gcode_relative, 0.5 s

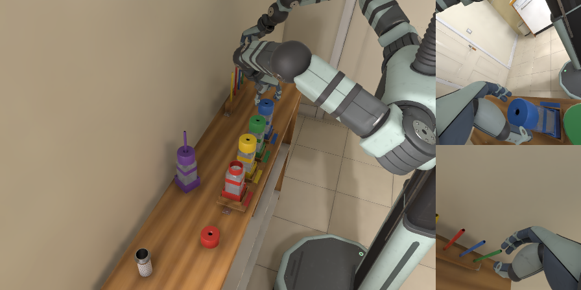R 586 -343 205, 0 0 -100, 94 -35 0, 24, tips 13 21 104, 20 58 105, 5 58 105, -8 34 55. L 443 -106 172, 1 -1 -100, 64 77 1, 66, tips 14 0 105, 20 -78 106, 5 -78 106, -9 -34 52. Base. Camera 245 875 875, 26 -69 -68, -93 -37 2

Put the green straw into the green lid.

T1 G91 G1 X0.0 Y0.7 Z0.0 A0.0 B0.0 C0.0 S24.4
T2 G91 G1 X-0.3 Y-0.4 Z0.0 A0.0 B0.0 C0.0 S65.5
T2 M100 (thumb) -0.6 -1.1 0.1
T2 M100 (ring) 0.0 0.0 2.0
